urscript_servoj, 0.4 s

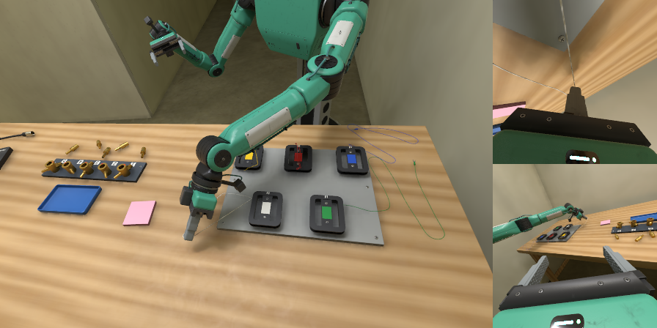R joints 25 28 8 114 -86 78 -26, 573 -231 184, 40 90 -16, 90 -42 -15, 110. L joints 84 23 -83 31 -115 45 -14, 962 382 53, 70 12 -70, 31 84 45, 0. Torso joints 494. Camera 1004 724 586, -40 -55 -74, -71 70 -13
servoj([0.4433, 0.4857, 0.1393, 1.9941, -1.4987, 1.3633, -0.4487]) # right
rq_move(0) # right
servoj([1.4676, 0.4036, -1.4463, 0.5467, -2.0008, 0.7842, -0.2422]) # left
rq_move(255) # left
set_torso([0.494])

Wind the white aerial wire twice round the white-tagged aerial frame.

servoj([0.4439, 0.4870, 0.1403, 1.9931, -1.4966, 1.3643, -0.4489]) # right
servoj([1.4467, 0.4974, -1.4244, 0.5290, -2.0417, 0.6875, -0.0382]) # left
